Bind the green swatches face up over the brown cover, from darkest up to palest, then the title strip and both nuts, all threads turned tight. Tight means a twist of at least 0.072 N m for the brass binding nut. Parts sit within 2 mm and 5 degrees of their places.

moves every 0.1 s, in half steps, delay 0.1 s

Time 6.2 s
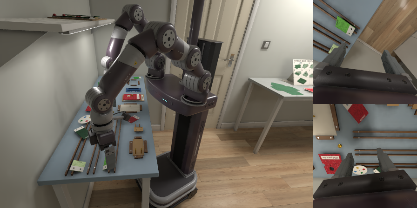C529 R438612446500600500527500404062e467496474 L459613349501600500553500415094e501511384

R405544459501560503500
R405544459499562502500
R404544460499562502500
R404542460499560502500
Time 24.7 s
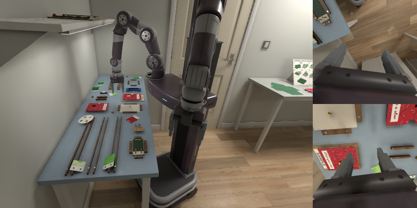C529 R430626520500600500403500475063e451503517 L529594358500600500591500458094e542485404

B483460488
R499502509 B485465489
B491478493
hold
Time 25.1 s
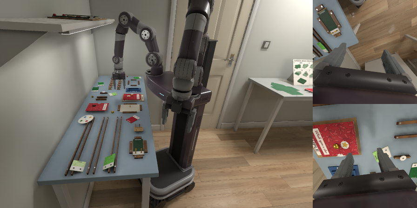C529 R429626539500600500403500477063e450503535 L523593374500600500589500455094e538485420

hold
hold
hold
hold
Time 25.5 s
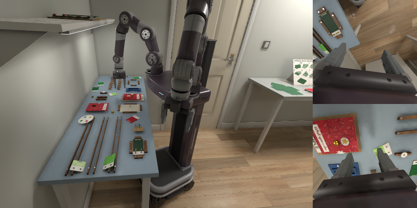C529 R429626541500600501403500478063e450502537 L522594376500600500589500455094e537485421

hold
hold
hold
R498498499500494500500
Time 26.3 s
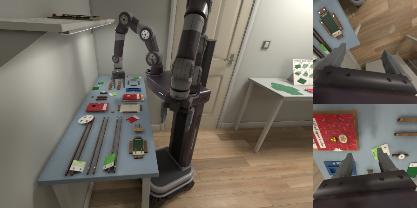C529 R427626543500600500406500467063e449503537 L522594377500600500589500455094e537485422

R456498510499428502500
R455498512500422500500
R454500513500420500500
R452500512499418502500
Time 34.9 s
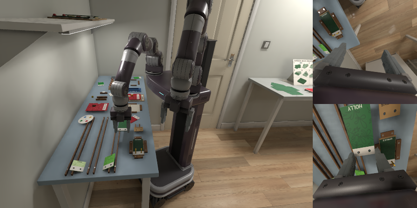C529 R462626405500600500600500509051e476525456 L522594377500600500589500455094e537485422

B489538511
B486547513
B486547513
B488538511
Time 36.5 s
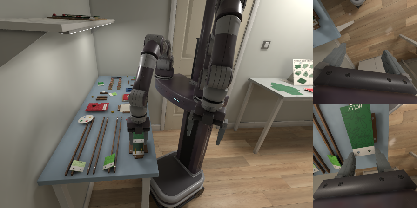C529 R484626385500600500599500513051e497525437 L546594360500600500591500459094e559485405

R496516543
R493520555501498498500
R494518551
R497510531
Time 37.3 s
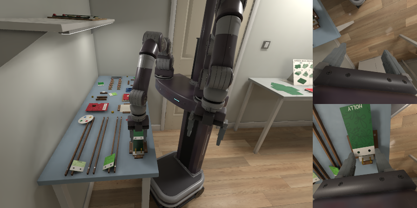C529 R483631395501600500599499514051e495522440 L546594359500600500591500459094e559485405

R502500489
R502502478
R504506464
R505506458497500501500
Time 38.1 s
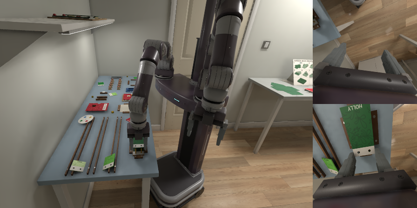C529 R484633383500600500599500514051e496530435 L546594359500600500591500459094e559485405

R502502497
hold
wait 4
R500498504
hold
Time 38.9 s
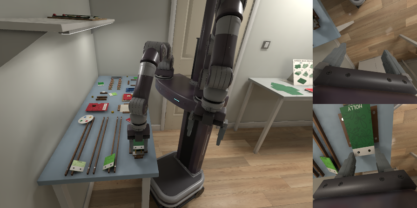C529 R485634382500600499599500514051e497532434 L546594359500600500591500459094e559485405

hold
hold
R499502502
R500504500
R500508500
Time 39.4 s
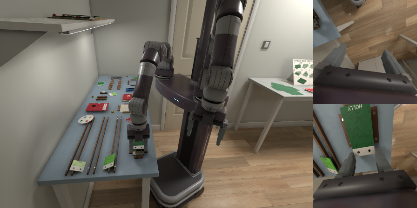C529 R485634382500600499599500514051e496532434 L546594360500600500591500459094e559485405

R501510503
R501512503
R501510503
R501506503
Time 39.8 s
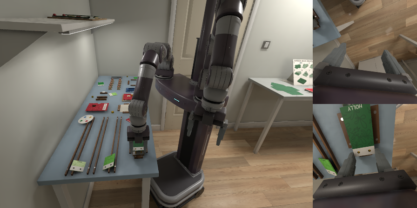C529 R484637382500600499599500514051e496534433 L546594359500600500591500459094e559485405

hold
hold
hold
R501504503
R501512503
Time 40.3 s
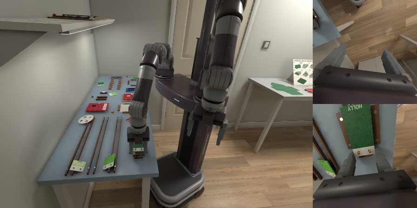C529 R484638382500600499599500514051e496535433 L546594360500600500591500459094e559485405

R501518503
R501518503
R501514503
R501506503500500500511
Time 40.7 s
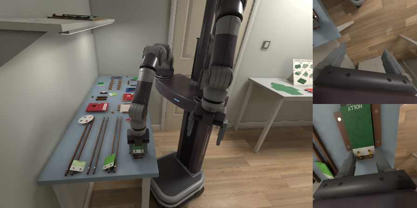C529 R484641382500600499599500514051e496537432 L546594359500600500591500459094e559485405

hold
hold
hold
R502484501
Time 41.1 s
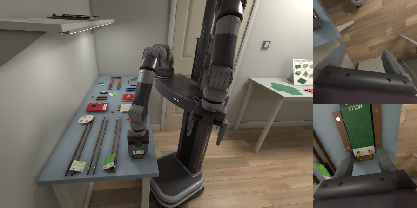C529 R485642382500600500599500514062e496538432 L546594360500600500591500459094e559485405

R501468503
R497450508500502500500
R493440515500506500500
R484438533500516500500
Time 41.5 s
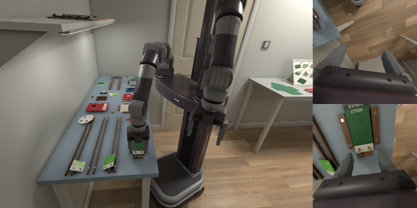C529 R484635383500600499599500513062e496534434 L546594359500600500591500459094e559485405

R475446555500524500500
R463466581500536500500
R454486601502546501500
R445494617502552501500
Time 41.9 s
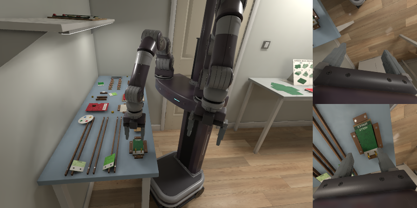C529 R478626395500600499600500493062e493521441 L546594360500600500591500459094e559485405

R443496623502554501500
R442498624503556499500
R442500624503556499500
R442498624502556501500
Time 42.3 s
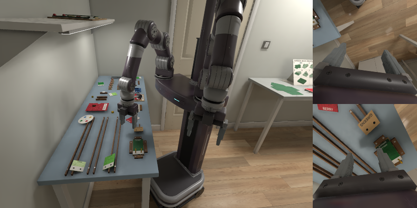C529 R466626420500600499589499455062e486512453 L546594360500600500591500459094e559485405

R442498624502556501500
R442498624502556501500
R442500624502558501500
R442500624502558501500
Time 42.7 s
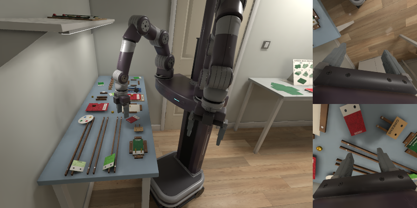C529 R453626445500600499565499424062e476507466 L546594360500600500591500459094e559485405

R442500624502556501500
R442498624502556501500
R443498623503556499500
R442500624503556499500
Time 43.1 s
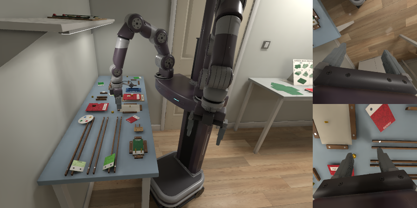C529 R441626470500600498529499404062e468505482 L546594360500600500591500459094e559485405

R441500623503556502500
R439500625503558502500
R441500623503556502500
R442500624503556499500
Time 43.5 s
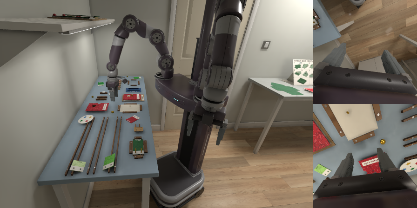C529 R428626495500600499489499401062e461507498 L546594360500600500591500459094e559485405

R442500624503556499500
R441500623502556501500
R441500623503556502500
R441500623503556502500
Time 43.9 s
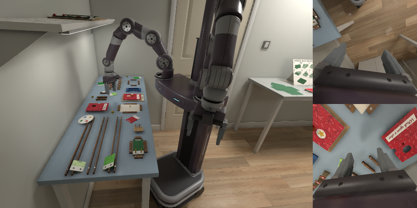C529 R416626521500600499451499413062e455511514 L546594360500600500591500459094e559485405

R441500623502556501500
R442500622502556501500
R444500618503554499500
R452498605503546499500
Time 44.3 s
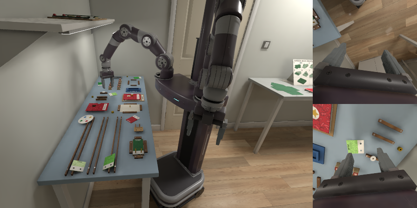C529 R403626546500600499421500439062e451520528 L546594360500600500591500459094e559485405

R461498584502538501500
R472498558503526502500
R484500537503516502500
R494498517502508501500
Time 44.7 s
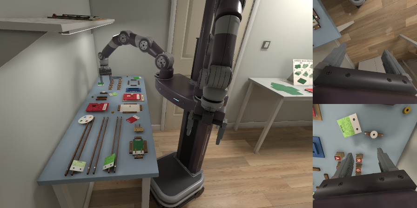C529 R396626561501600500408501460062e448530537 L546594360500600500591500459094e559485405

hold
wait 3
R501498498
R502498497
hold
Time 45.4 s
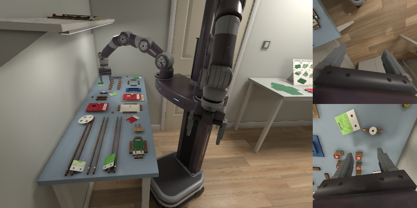C529 R395626563501600500408501462062e447531538 L546594360500600500591500459094e559485405

hold
hold
B501496499
B504485497
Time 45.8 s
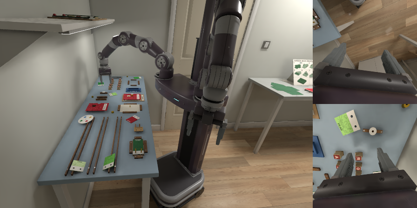C529 R395626562500600500408501462062e447531538 L546594360500600500591500459094e559485405

B508470494
R495504504 B512456492
B515447490
B516445490
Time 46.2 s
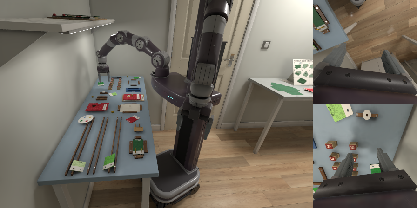C529 R387625574500600500407500464062e440531547 L534594369500600500590500457094e550485412

B514449490
B511457492
B508470494
B504487497
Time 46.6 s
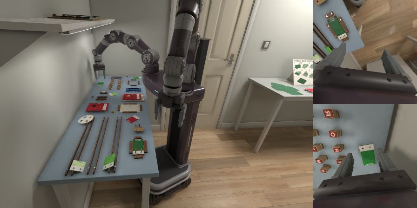C529 R374627592501600500406501466062e426531564 L515594383500600500589499455094e532485427

hold
hold
hold
hold
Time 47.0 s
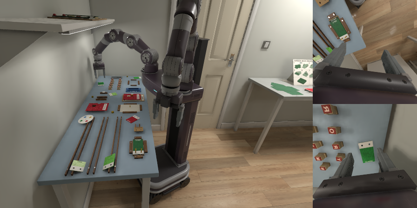C529 R373625593500600500406500466062e424530567 L514594384500600500589500455094e529485429

hold
hold
hold
hold
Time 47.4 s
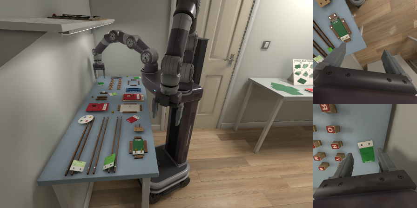C529 R372626595501600500406501466062e423531567 L513594385500600500589500455094e529485430

R503502495
R504512490
R505520484
R505522482
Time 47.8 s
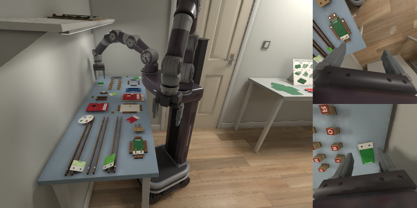C529 R373628593501600500406501466062e423532567 L513594385500600500589500455094e529485430

R504518483
R504514486
hold
R504500498
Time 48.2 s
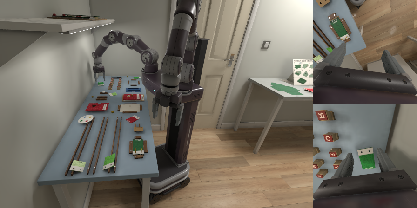C529 R373632590501600500406501466062e422533566 L513594385500600500589500455094e529485430

hold
R503498499
R502500501
R499510509
R498520518499500502500
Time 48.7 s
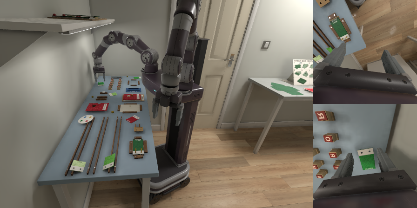C529 R373633590500600500406500466062e422533566 L513594385500600500589500455094e529485430

R495530523
R496534521
R498536515
R500532507
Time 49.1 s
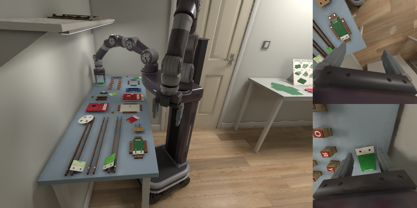C529 R372639595500600499406500466062e421540569 L513594385500600500589500455094e529485430

R502522501
R503512499
hold
hold
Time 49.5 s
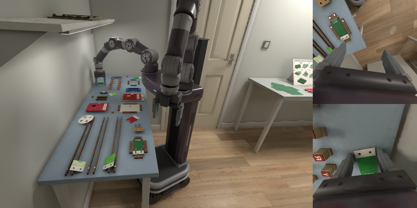C529 R372644595500600500406500466062e420545569 L513594385500600500589500455094e529485430

hold
R501498498500498500484
hold
hold
hold
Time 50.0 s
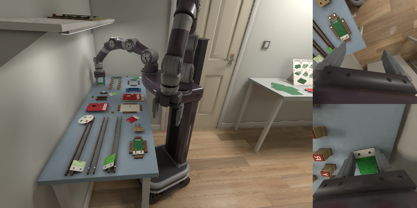C529 R372644595500600500406500466052e420545569 L513594385500600500589500455094e529485430

R503498499500500500492
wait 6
R503484499
R506468499500502500500
R509446496
R517434492500506500500
R535430482500512500500
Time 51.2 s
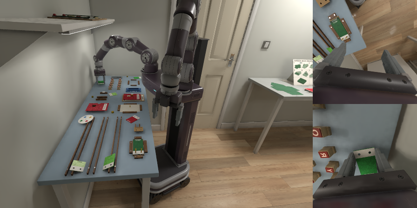C529 R372640595500600500406500466052e422540569 L513594385500600500589500455094e529485430

R557438470500518500500
R578458455500524500500
R592478440499530497500
R597490426499534497500
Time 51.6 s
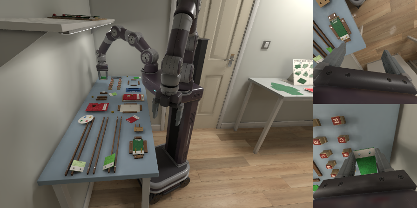C529 R383627589499600500402499478052e428522565 L513594385500600500589500455094e529485430

R593494417499534497500
R585496407498534499500
R578498400498536499500
R569498392500536500500
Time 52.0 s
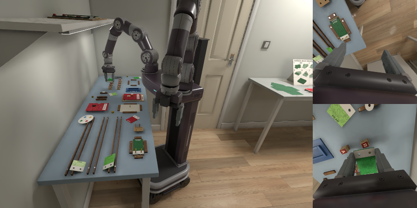C529 R400626575499600501400499499052e436510557 L513594385500600500589500455094e529485430

R557498387501536498500
R548498384498536499500
R542500382498536499500
R536500380498536499500
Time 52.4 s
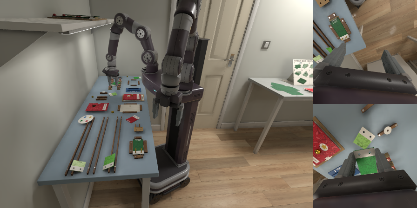C529 R414626550499600501404499528052e440504544 L513594385500600500589500455094e529485430

R532500378498536499500
R528500378497536501500
R522500384497534501500
R518500398498530499500
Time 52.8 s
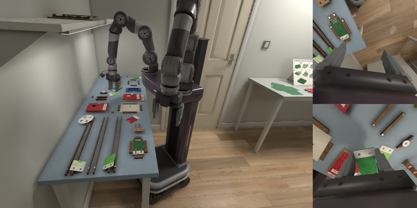C529 R421626525500600501414499552052e442503527 L513594385500600500589500455094e529485430

R515500417498524499500
R511500441497516501500
R506498464497510501500
R502498482
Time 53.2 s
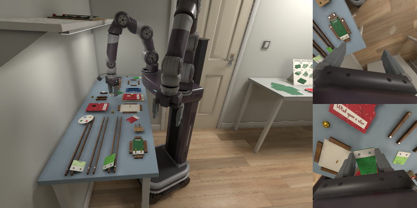C529 R424626507500600501425499566052e445503515 L513594385500600500589500455094e529485430

hold
hold
hold
hold
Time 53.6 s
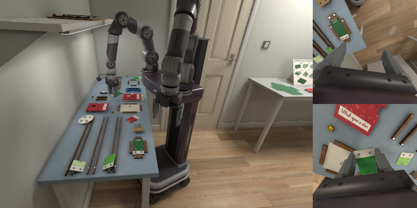C529 R424626505500600500426500567052e445503514 L513594385500600500589500455094e529485430

hold
R499500502
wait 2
R501498503
hold
B500501500
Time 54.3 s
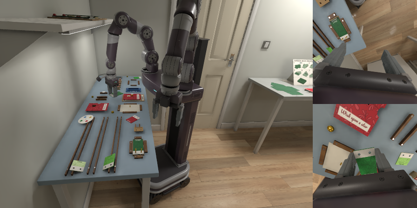C529 R424626505500600500426500567052e445503514 L513594385500600500589500455094e529485430

R502500501 B498508501
B493522504
B489537507
B486549508
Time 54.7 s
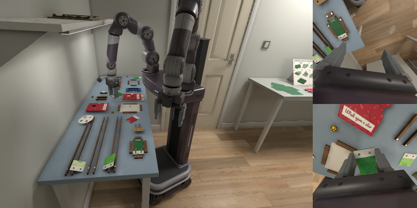C529 R427627502501600500425501567052e447503511 L517593382501600499589499455094e532485427

B484555509
B484554509
B486547508
B489536506
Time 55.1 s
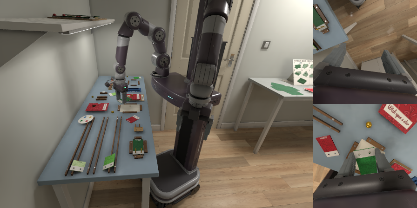C529 R444626484500600501424499565052e464503494 L537594366500600500590500457094e550485412

B493522504
hold
hold
hold
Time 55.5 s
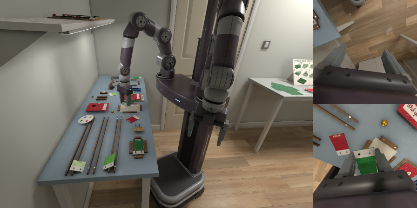C529 R452626475499600501423499564052e471503486 L546594359500600500591500458094e559485405

hold
hold
hold
hold
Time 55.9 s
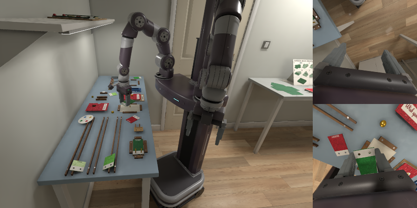C529 R451626476500600500423500564052e471503486 L545594360500600500591500458094e559485405

hold
hold
hold
R506498490500498500500
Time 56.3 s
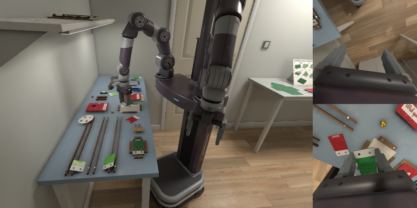C529 R451626476500600500423500564052e471503486 L545594360500600500591500458094e559485405

R511498476500494500500
R517498454500486500500
R527498432500480500500
R536500407498474499500
